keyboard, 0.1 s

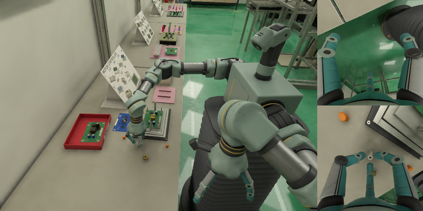R -96 782 713, 0 100 0, 99 0 -13, 26, tips 0 -21 147, 18 11 147, -18 10 147. L 176 512 315, 0 100 0, -5 0 100, 142, tips 0 82 147, 71 -41 147, -71 -41 147. Base. Camera 823, 1 61 79, 100 -1 0

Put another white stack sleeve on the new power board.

R> f3
